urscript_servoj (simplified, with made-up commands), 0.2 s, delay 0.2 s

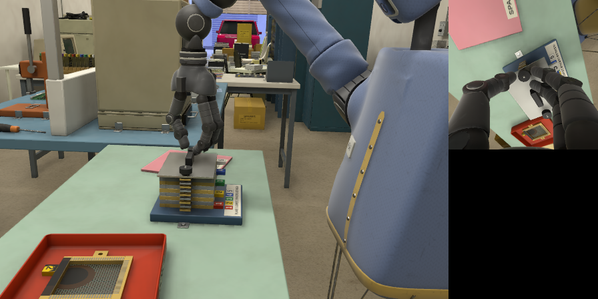R joints 142 28 -113 130 -62 37 47, 521 -56 128, 0 0 -100, -83 56 0, 27, tips 0 -25 177, 15 24 178, -15 24 178. Torso joints 463. Base. Camera 455 829 379, -1 -96 -29, -100 0 3
servoj([2.4859, 0.4813, -1.9742, 2.2717, -1.0790, 0.6408, 0.8140])
rq_move(211)
set_thumb([0.000, -0.025, 0.177])
set_index([0.015, 0.024, 0.178])
set_middle([-0.015, 0.024, 0.178])
set_torso([0.463])
set_base([0.000, 0.000, 0.0000])

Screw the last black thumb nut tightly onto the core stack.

servoj([2.4773, 0.4756, -1.9780, 2.2784, -1.0813, 0.6216, 0.8177])
rq_move(231)
set_thumb([0.000, -0.019, 0.176])
set_index([0.015, 0.018, 0.177])
set_middle([-0.015, 0.018, 0.177])
